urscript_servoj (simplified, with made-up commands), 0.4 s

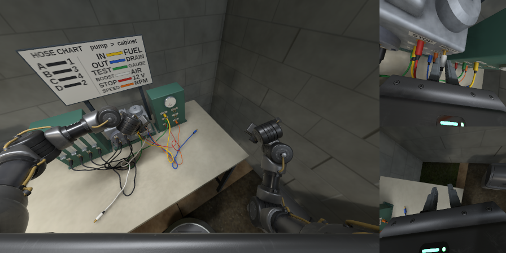R joints 16 2 12 121 -35 -102 61, 547 -337 187, 57 -23 -79, -60 -77 -21, 25. L joints 61 42 -72 101 -56 -51 160, 643 270 158, 67 1 -74, 45 -80 40, 14. Torso joints 874. Base. Head 0 48. Camera 129 0 718, 67 0 -74, 0 -100 0
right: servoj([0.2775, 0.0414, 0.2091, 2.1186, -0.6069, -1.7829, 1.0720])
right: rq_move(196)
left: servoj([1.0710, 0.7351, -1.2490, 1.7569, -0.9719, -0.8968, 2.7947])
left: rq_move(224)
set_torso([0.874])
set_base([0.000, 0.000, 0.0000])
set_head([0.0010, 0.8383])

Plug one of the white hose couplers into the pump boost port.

right: servoj([0.2787, 0.0432, 0.2065, 2.1157, -0.6079, -1.7826, 1.0755])
left: servoj([1.0714, 0.7353, -1.2450, 1.7291, -0.9469, -0.8807, 2.7705])
left: rq_move(255)
set_base([0.000, 0.000, -0.0003])
